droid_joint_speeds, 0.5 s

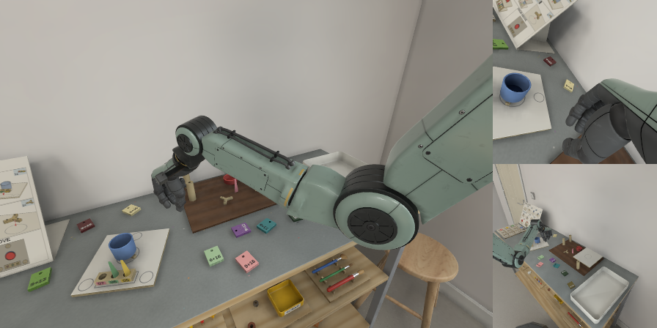R joints -33 22 85 -5 -67 5, 628 360 120, 6 -1 -100, 88 47 4, 20, tips 20 37 148, 31 76 150, 9 76 150, -13 48 79. Torso joints 785. Base. Camera 77 376 500, 81 -36 -46, -43 -90 -5

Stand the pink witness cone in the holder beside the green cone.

[0.39, 0.01, 0.00, 0.09, -0.03, -0.09, 0.83, 0.000, 0.000, 0.000, 0.000, 0.000, 0.000, 0.000, 0.000, 0.000, 0.000, 0.000, 0.000, 0.000, 0.000, 0.000, 0.000]
